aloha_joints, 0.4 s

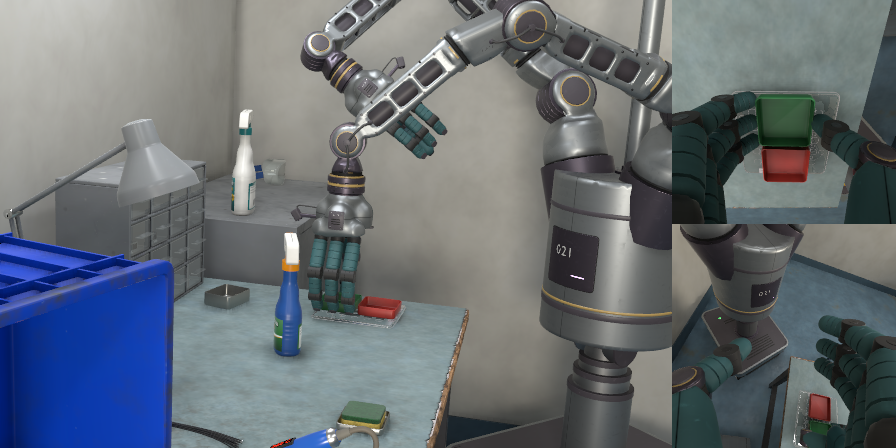R joints 25 31 12 96 8 92 -69, 480 -217 370, -55 60 -58, 58 78 26, 100, tips 0 -65 232, 37 62 234, 0 62 234, -37 63 235. L joints -24 71 -5 72 -20 47 81, 752 -139 37, 1 1 -100, -73 -68 -1, 80, tips 0 57 232, 37 -52 235, 0 -52 235, -37 -52 235. Torso joints 106. Camera 1766 1417 578, -53 -83 -20, -85 53 5
[-0.427, 1.240, -0.086, 1.250, -0.352, 0.816, 1.406, 0.40, 0.000, 0.057, 0.232, 0.037, -0.052, 0.235, 0.000, -0.052, 0.235, -0.037, -0.052, 0.235, 0.431, 0.546, 0.206, 1.674, 0.135, 1.612, -1.209, 0.49, 0.000, -0.065, 0.232, 0.037, 0.062, 0.234, 0.000, 0.062, 0.234, -0.037, 0.063, 0.235, 0.106]

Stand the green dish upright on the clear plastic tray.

[-0.428, 1.233, -0.085, 1.254, -0.351, 0.818, 1.406, 0.43, 0.000, 0.060, 0.232, 0.037, -0.056, 0.235, 0.000, -0.056, 0.235, -0.037, -0.056, 0.235, 0.431, 0.546, 0.206, 1.674, 0.135, 1.612, -1.209, 0.50, 0.000, -0.066, 0.232, 0.037, 0.063, 0.234, 0.000, 0.063, 0.234, -0.037, 0.063, 0.235, 0.106]
